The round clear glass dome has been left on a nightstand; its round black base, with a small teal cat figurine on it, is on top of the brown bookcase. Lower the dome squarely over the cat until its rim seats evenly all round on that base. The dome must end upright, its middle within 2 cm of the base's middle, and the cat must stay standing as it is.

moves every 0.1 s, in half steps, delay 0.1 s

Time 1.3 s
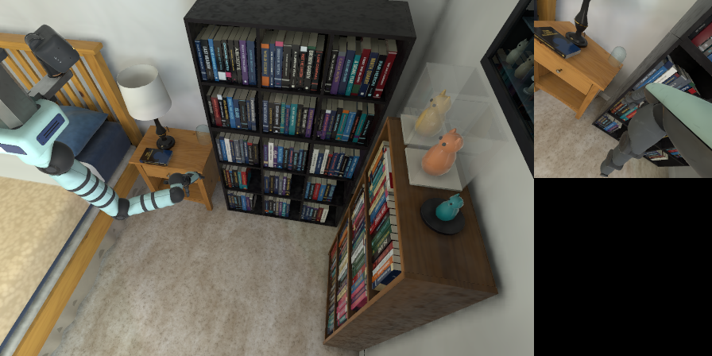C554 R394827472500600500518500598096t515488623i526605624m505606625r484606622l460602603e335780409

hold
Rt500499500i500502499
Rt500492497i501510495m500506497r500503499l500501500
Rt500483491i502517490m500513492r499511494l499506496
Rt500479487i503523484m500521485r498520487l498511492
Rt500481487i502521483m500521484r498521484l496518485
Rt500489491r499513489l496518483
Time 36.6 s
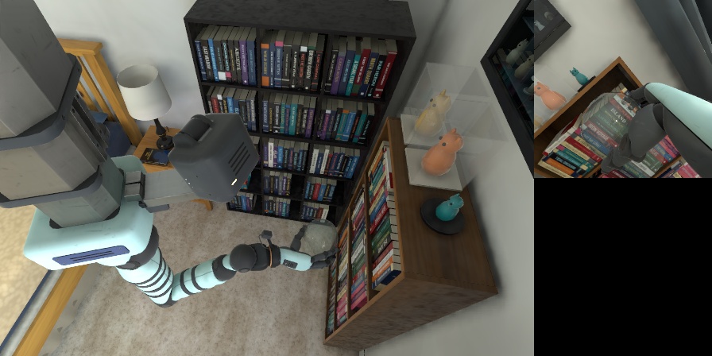C554 R537708338568523570572500430096t515491624i526604625m505603626r484601622l462596606e416747312

R519472500i502488503m499488501r498494501
R536450497500502500500t500529503i502488503m499488501r498494501
R549432497i502488503m499488501r498494501
R556422497500502500500i502488503m499488501r498494501
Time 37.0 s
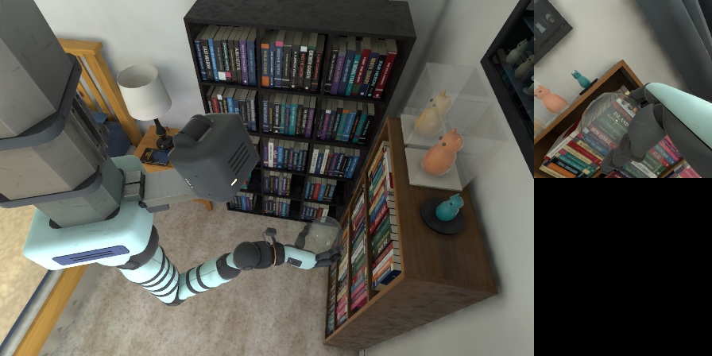C554 R543700338568523569571500430096t515491623i526604625m505603626r484601622l462596606e431747314

R560416495t501529503i502488503m499488501r498494501
R561414497500502500500i502488503m499488501r498494501
R561414497500502500500t502528503i502488503m499488501r498494501
R562416498500502500500i502488503m499488501r498493501
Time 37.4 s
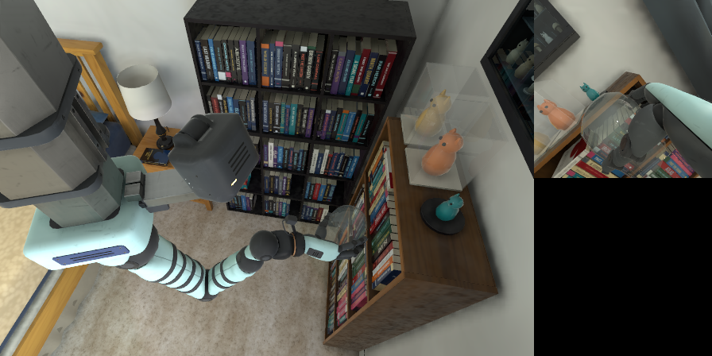C554 R556682337570523568570500428096t514491623i526604625m505603626r484601622l462596606e459740316

R563418497500502500500i502488503m499488501r498493501
R566420501i502488503m499488501r498494501
R569426503i502488503m499488501r498494501
R574430507i502488503m499488501r498494501
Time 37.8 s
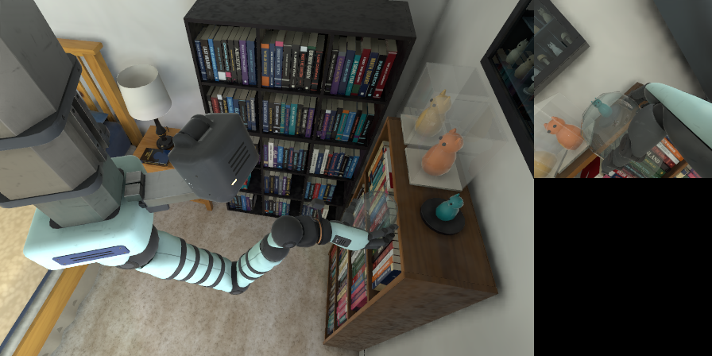C554 R570664337570523567569500428096t515491623i526604625m505603626r484601622l462596606e481727319

R578432510i502488503m499488501r498494501
R580434509i502488503m499488501r498494501e568432497
R582438509i502488503m499488501r498493501e561430501
R585446510502500499500i502488503m499488501r498493501e554432512
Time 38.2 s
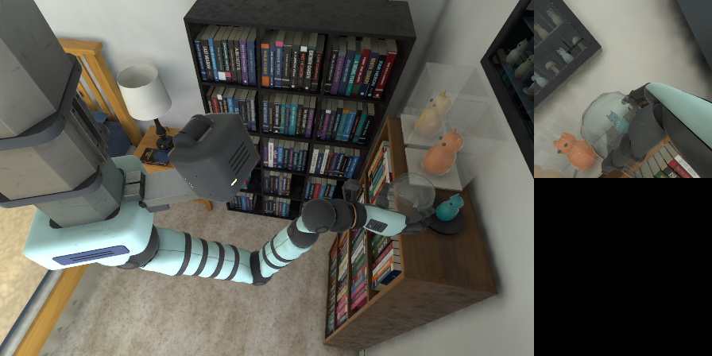C554 R588649340570523567569500428096t515491623i526604625m505603626r484601622l462596606e497712320

R590458514i502488503m499488501r498493501
R595470511500500500500i502488503m499488501r498494501
R599484511i502488503m499488501r498494501
R592494511501500502500i502488503m499488501r498493501
